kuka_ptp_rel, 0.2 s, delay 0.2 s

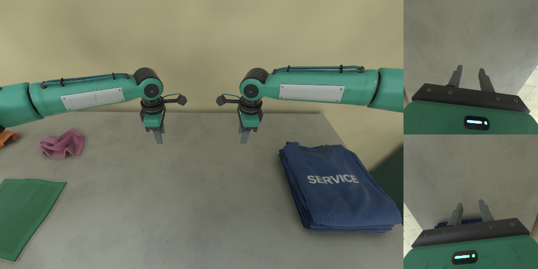R joints 99 35 -106 101 95 -77 -27, 587 -150 1008, 0 0 -100, 100 1 0, 40. L joints 91 37 -95 101 90 -85 -26, 586 148 1009, 0 0 -100, -100 0 0, 40. Torso joints 688. Base. Head 0 46. Camera 137 -1 1480, 69 0 -72, 0 -100 0

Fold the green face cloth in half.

R: PTP_REL {A1 -0.04, A2 0.01, A3 -0.01, A4 -0.10, A5 0.02, A6 0.02, A7 -0.11}
L: PTP_REL {A1 -0.02, A2 -0.09, A3 -0.01, A4 -0.13, A5 0.01, A6 -0.01, A7 -0.04}
SET_base({forward -8.2, left 64.4, turn_left -0.01})
